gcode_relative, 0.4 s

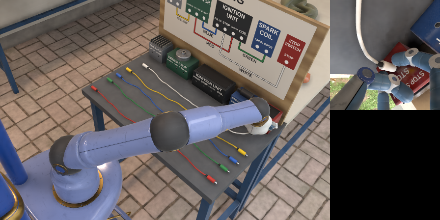R 646 -296 26, 54 7 -84, 83 12 54, 29, tips 0 28 100, 18 9 135, -18 7 136. Base. Camera -163 -535 910, 52 44 -73, 69 -72 5

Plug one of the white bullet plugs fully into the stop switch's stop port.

G91 G1 X0.0 Y0.0 Z0.0 A0.0 B0.0 C0.0 S24.8
M100 (thumb) 0.0 0.1 1.0
M100 (index) -8.0 -5.6 1.9
M100 (middle) 12.8 -3.9 0.3
